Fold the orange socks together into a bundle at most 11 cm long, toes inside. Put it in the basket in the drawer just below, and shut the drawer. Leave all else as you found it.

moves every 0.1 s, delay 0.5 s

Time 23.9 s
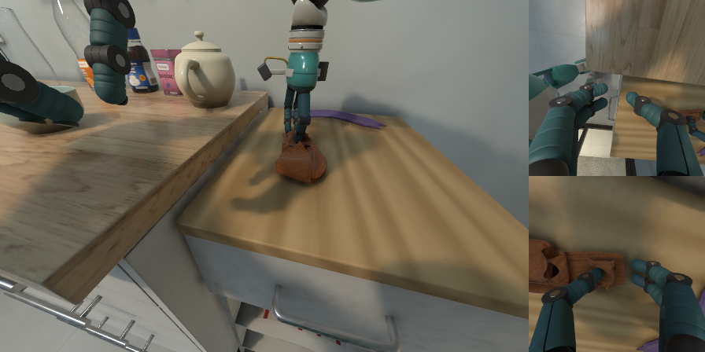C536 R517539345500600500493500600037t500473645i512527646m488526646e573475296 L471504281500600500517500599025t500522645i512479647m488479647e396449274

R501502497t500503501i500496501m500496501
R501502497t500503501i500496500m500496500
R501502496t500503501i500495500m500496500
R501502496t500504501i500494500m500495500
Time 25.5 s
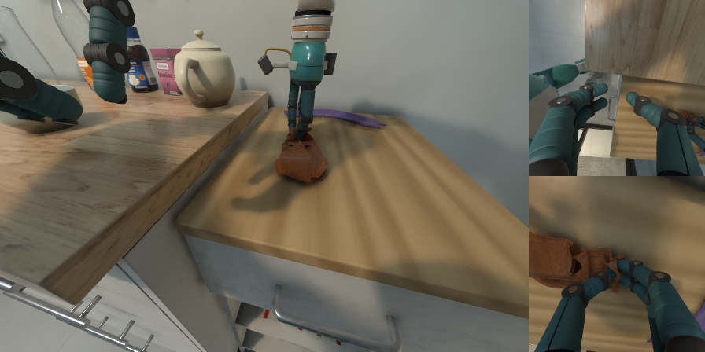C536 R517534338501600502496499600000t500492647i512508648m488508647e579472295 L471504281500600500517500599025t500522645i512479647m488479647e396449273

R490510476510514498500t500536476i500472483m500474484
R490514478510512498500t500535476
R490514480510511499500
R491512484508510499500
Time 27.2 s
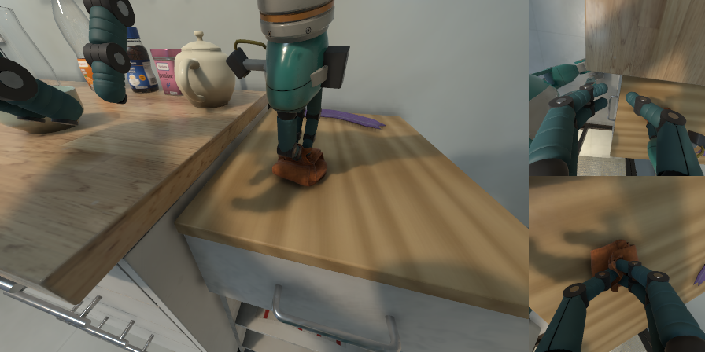C536 R511531310515594531542466584000t500492644i512508646m488508645e577473295 L471504281500600500517500599025t500522645i512479647m488479647e396449274

R500513500t500501500
R500512500
R500509500
hold
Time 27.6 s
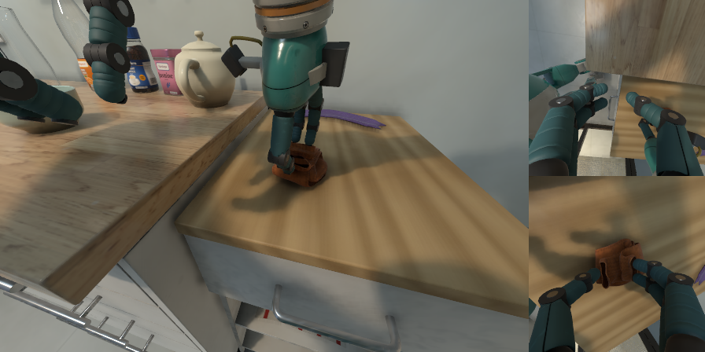C536 R511531308515594531542466584047t500467645i512531647m488531647e577472295 L471504281500600500517500599025t500522645i512479647m488479647e396449274

hold
hold
Rt500499501
hold
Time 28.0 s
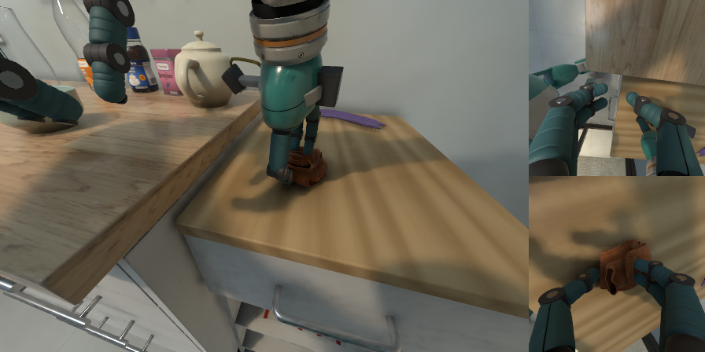C536 R510536308515594531542466584047t500468645i512532647m488531647e576475295 L471504281500600500517500599025t500522645i512479647m488479647e396449274

Rt500504501i500495500m500495500
R501503502
R502503503t500505500i500495500m500495500
R502503503t500505500i500495500m500495500
R502503503t500505500i500495500m500495500
R502503503t500505500i500495500m500495500
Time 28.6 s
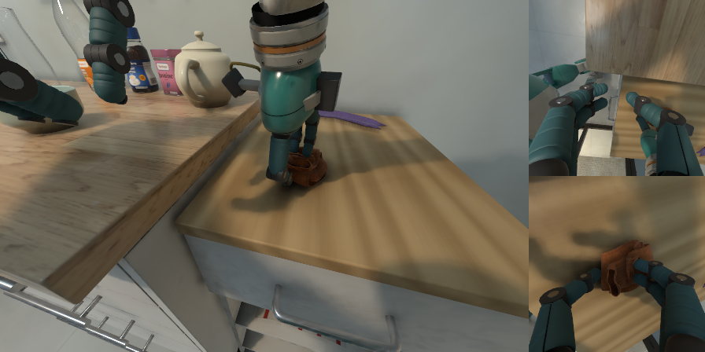C536 R510536308515594530542466584045t500469645i512531647m488531647e576475295 L471504281500600500517500599025t500522645i512479647m488479647e396449274

Rt500505500i500495500m500495500
R502502502t500504500i500495500m500495500
R502502503t500504500i500495500m500494500
Rt500505500i500494500m500494500
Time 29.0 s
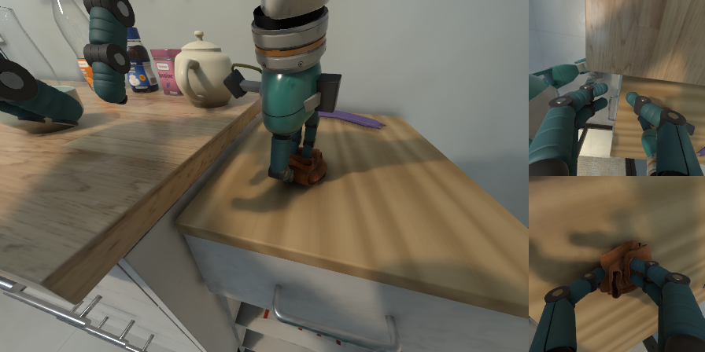C536 R511537309515594531542466584031t500477645i512525647m488524647e577476295 L471504281500600500517500599025t500522645i512479647m488479647e396449274

R501503502i500494500m500494500
R502503502t500505500i500494500m500494500
R502503502t500505500i500494499m500493499
R501504502t500505500i500494499m500493499
